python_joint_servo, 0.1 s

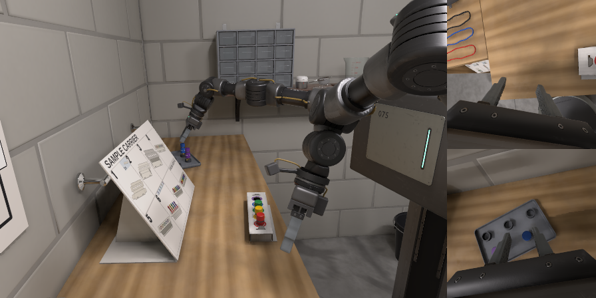R joints 101 57 -109 19 -61 27 -111, 594 -779 98, 54 -6 -84, -13 -99 -1, 44. L joints 123 6 -117 121 -69 -2 -17, 499 106 101, 39 12 -91, -53 -78 -33, 63. Torso joints 605. Camera 767 584 483, -25 -92 -31, -96 27 -3
right.servo_j([1.761, 0.999, -1.908, 0.338, -1.072, 0.469, -1.932])
right.gripper.move(0.044)
left.servo_j([2.140, 0.105, -2.036, 2.108, -1.212, -0.040, -0.289])
left.gripper.move(0.063)
torso.move(0.605)

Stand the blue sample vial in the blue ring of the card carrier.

right.servo_j([1.749, 0.968, -2.002, 0.289, -1.013, 0.549, -1.888])
left.servo_j([2.143, 0.106, -2.034, 2.111, -1.212, -0.038, -0.286])
